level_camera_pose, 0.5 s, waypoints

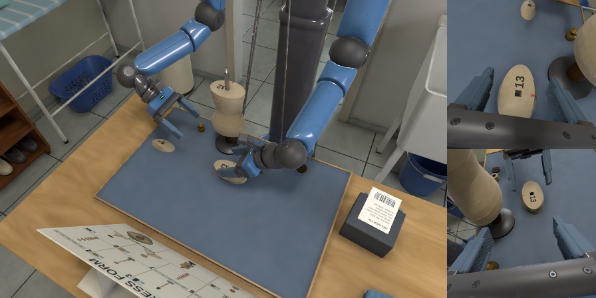R -144 692 658, 73 55 -40, -48 1 -88, 89. L -17 749 551, -69 62 37, 48 0 88, 79. Base. Camera 821, -4 78 63, 100 5 0
R464673414573555460452501412089 L496687388431562537548500588079 B500500500

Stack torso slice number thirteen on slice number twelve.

R464673414573555460452501413089 L496696388431562537548500588079
